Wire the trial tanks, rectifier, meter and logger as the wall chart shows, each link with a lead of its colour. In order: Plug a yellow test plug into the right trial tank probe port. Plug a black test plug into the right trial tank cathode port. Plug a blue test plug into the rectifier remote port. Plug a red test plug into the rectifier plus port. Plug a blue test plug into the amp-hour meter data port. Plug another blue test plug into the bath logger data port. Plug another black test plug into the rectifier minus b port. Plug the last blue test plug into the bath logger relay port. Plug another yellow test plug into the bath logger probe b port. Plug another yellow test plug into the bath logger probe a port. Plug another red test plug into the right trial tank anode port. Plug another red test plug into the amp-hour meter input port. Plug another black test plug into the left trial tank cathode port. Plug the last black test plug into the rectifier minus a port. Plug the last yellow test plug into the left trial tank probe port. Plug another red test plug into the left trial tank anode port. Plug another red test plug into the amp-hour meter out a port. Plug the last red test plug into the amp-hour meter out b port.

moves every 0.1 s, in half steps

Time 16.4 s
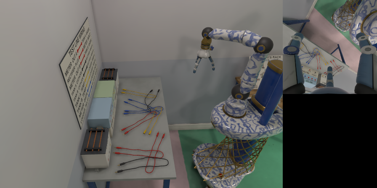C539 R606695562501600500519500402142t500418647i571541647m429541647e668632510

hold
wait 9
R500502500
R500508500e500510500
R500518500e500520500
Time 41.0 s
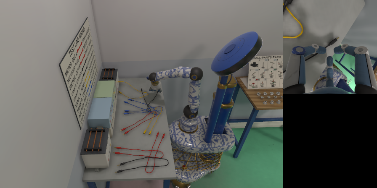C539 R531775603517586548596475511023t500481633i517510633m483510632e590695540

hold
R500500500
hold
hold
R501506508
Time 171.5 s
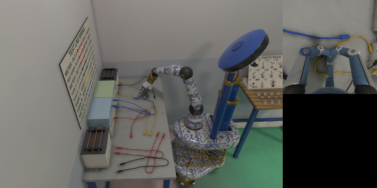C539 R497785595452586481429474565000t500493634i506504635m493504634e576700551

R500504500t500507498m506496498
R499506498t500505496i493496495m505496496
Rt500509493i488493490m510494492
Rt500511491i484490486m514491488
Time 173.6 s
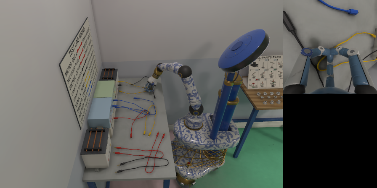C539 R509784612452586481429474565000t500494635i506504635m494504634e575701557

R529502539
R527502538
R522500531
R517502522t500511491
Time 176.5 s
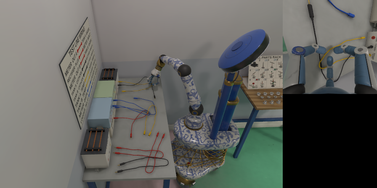C539 R517770619456586473418474551023t500480633i517509633m483510633e575702562

R509498468500438500500
R510502465499436498500e470516518
R511502467499436498500e469516514
R509504468500436500500
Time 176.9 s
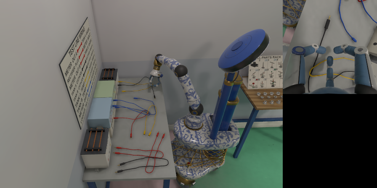C539 R520770610476586455403474501023t500480633i517509633m483510633e570705565

R511504467498438501500
R511506467499438498500
R509514468499446498500
R507520468499456498500
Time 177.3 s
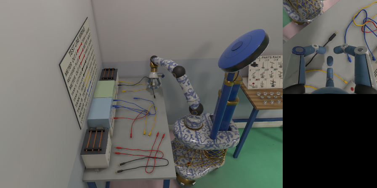C539 R523773603498586449412474460023t500480633i517509633m483510633e566707566

R507522475499470498500
R503520482500484500500
R501512491500494500500
hold
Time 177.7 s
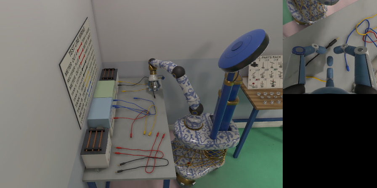C539 R524776599504586449417474451023t500480633i517509633m483510633e565707565

hold
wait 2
R502506493
R506514486
R508520480500498500500
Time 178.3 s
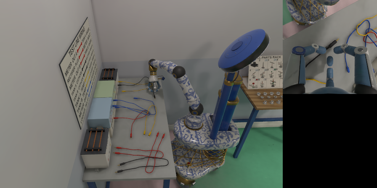C539 R525778598504586449417474451023t500480633i517509633m483510633e566706564

R506524479
R501526483
R496522489
R496512493
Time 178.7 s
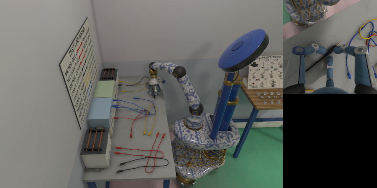C539 R525783594504586449417474450023t500480633i517509633m483510633e567706562

hold
hold
hold
R500502500
R498504501
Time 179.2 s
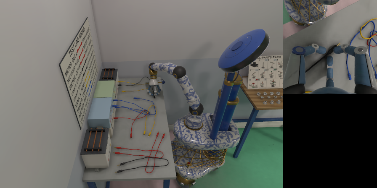C539 R525784594504586449417474450023t500480633i517509633m483510633e566706562

R496506499
R497506499
R497508497
R497508497
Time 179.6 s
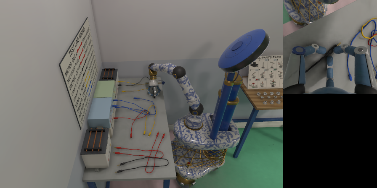C539 R524785594504586449417474450022t500481632i517509633m484510632e566706562

R500500500
hold
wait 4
Rt500503501i497498500m503498500
Rt500504500i495498500m504497500
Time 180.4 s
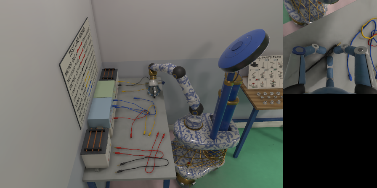C539 R524785594504586449417474450021t500481633i517509633m484510633e566706562

Rt500505500i495498500m504497500
Rt500504500i495498500m504497500
Rt500504500i500500499m504497500
Rt500504500m505497500
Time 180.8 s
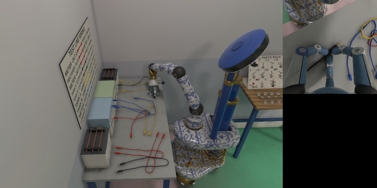C539 R524785594504586449417474450011t500487633i513507633m489506633e566706562

Rt500504500i501500500m501500500
Rt500500499i499499500m501500499
Rt500502498i495497498m504497496
Ri495497497m505496496
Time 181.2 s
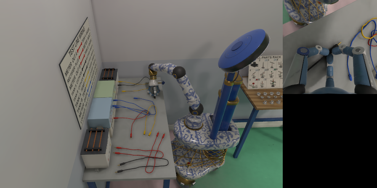C539 R524785594504586449417474450008t500489632i513507632m491506633e566706562

Rm504497497
R500502500t500503498m505497497
Rt500504497i498499500m506496496
R500504500m506496495
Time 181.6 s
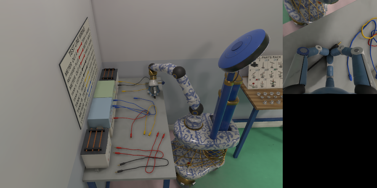C539 R524785594504586449417474450005t500489632i509505630m491506632e566706563

Rt500505496i498499500m506495494
Rm507494494
R500500500
R500494500t500506496i497498500m508493493
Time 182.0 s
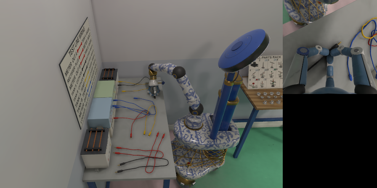C539 R524785594504586449417474450005t500489632i509505629m492506632e566706563

R502486499t500506495
R502478499t500505496i500500501m506494494
R500474500t500505497i496498498m508495495
R498474501
